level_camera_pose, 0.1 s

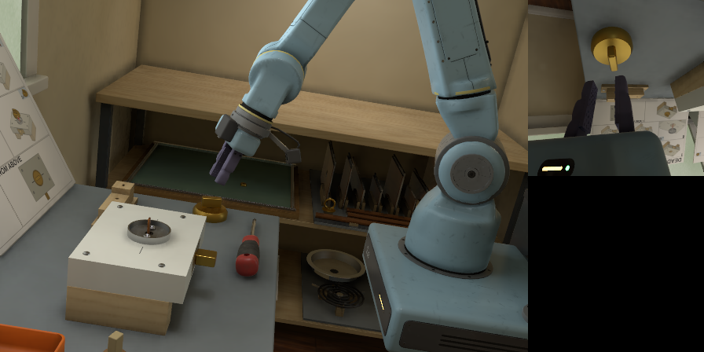R -18 338 947, -34 93 -12, 35 0 -94, 24. Camera 411, 5 33 94, 99 -16 0
R496584487466593488535500406024

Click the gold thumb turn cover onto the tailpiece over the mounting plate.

R496584486466593488534500406024
